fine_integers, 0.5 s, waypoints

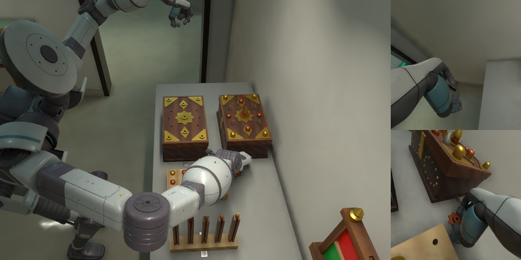R 849 -67 2, 1 0 -100, 78 63 1, 13, tips 24 35 133, 26 81 134, 9 54 93. L 622 557 375, -1 0 -100, -77 -64 1, 10, tips 24 -37 133, 26 -79 135, 9 -54 93. Base. Camera 588 -807 1130, 6 66 -74, 100 -6 2
84867,-6721,212,13554,28262,114,1266,2414,3458,13277,2617,8090,13411,867,5438,9280,62188,55709,37543,28417,-13274,-99,960,2404,-3658,13304,2643,-7917,13504,877,-5400,9297,0,0,0

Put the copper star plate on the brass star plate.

84974,-6639,628,13407,28368,21,488,2419,3962,13335,2671,7489,13544,868,5440,9292,62263,55715,37506,28412,-13274,-110,1049,2407,-3580,13320,2605,-7924,13500,877,-5401,9329,-18,-42,3
